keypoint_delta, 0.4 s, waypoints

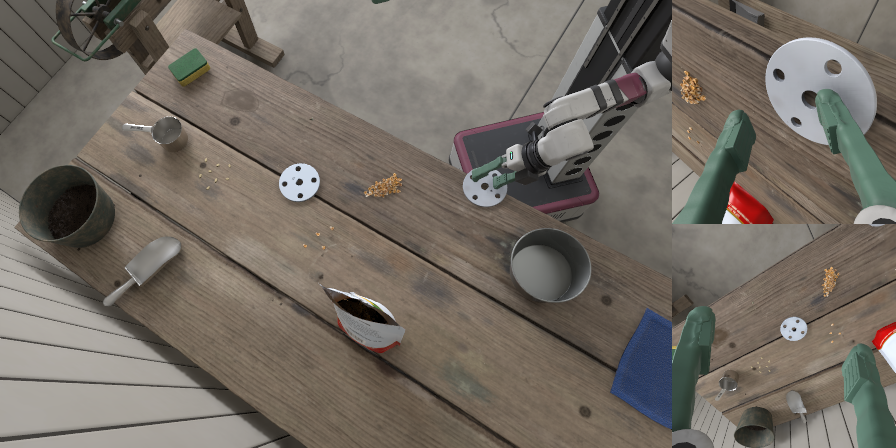R -6 611 644, 0 100 0, 20 0 -98, 100. L 236 1061 472, -59 81 3, 81 59 -5, 50. Camera 1907, -10 94 33, 99 11 0

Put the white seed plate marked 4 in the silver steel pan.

R501499501500501499500501499 L567510510467486502480470501
